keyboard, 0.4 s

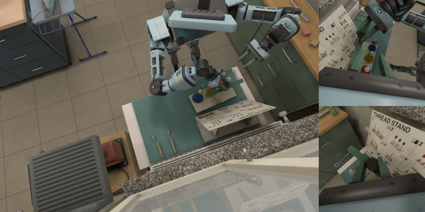R 313 979 415, 73 64 -23, -28 -2 -96, 32. L 387 908 515, -67 65 -37, -49 0 87, 38. Base. Camera 2037, -7 95 29, 100 7 0

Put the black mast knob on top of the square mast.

R> a5 f1 s6 e2 x31
